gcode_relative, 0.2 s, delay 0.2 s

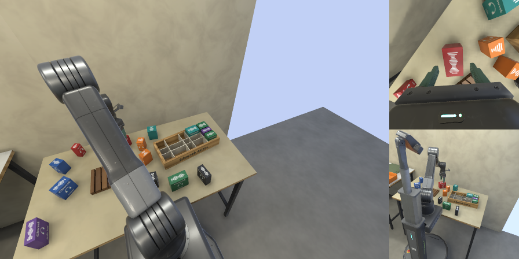R 662 88 116, 0 0 -100, -68 -73 0, 77. Base. Camera -93 -35 769, 64 -32 -70, -44 -90 0

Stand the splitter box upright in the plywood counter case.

G91 G1 X0.2 Y-0.2 Z-0.4
